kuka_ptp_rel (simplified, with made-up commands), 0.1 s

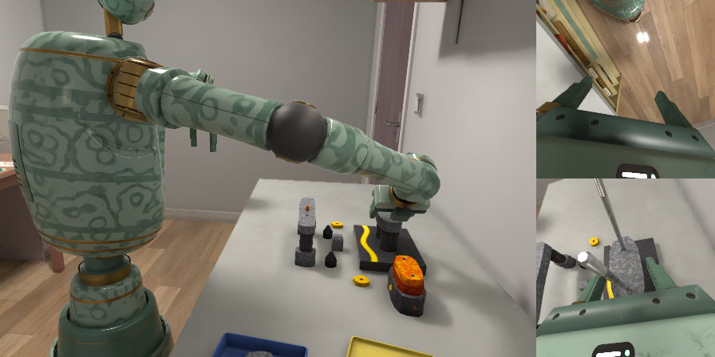R joints 79 66 -92 65 -50 57 -98, 578 -424 105, 47 60 -64, 79 -62 0, 69. L joints 103 56 -96 128 125 -105 114, 382 220 183, 0 0 -100, -15 99 0, 110. Torso joints 328. Base. Camera -147 -972 422, 54 80 -26, 83 -55 2

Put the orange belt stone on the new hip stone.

R: PTP_REL {A1 0.91, A2 0.52, A3 -0.08, A4 0.80, A5 -0.79, A6 0.30, A7 1.00}
L: PTP_REL {A1 0.02, A2 0.04, A3 0.00, A4 0.08, A5 0.00, A6 0.00, A7 0.04}
